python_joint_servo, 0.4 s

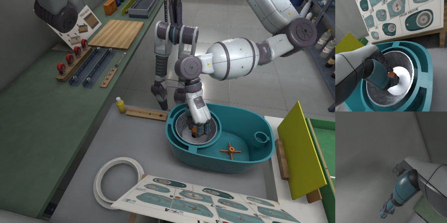R joints 74 14 -27 119 10 -102 99, 726 -32 779, 68 60 -43, 70 -71 11, 119, tips 21 -14 152, 30 130 154, 6 130 155. L joints 39 54 -52 118 17 -98 99, 568 326 140, 0 1 -100, -65 -76 -1, 16, tips 30 -40 153, 25 -81 155, 4 -72 154. Torso joints 552. Camera 973 385 749, -57 -26 -78, -38 92 -2
right.servo_j([1.300, 0.242, -0.468, 2.080, 0.179, -1.783, 1.735])
right.gripper.move(0.119)
right.move_thumb(0.021, -0.014, 0.152)
right.move_index(0.030, 0.130, 0.154)
right.move_middle(0.006, 0.130, 0.155)
left.servo_j([0.685, 0.936, -0.915, 2.055, 0.301, -1.708, 1.730])
left.gripper.move(0.016)
left.move_thumb(0.030, -0.040, 0.153)
left.move_index(0.025, -0.081, 0.155)
left.move_middle(0.004, -0.072, 0.154)
torso.move(0.552)

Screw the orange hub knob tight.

left.gripper.move(0.004)
left.move_thumb(0.019, -0.045, 0.152)
left.move_index(0.033, -0.073, 0.153)
left.move_middle(0.010, -0.075, 0.154)
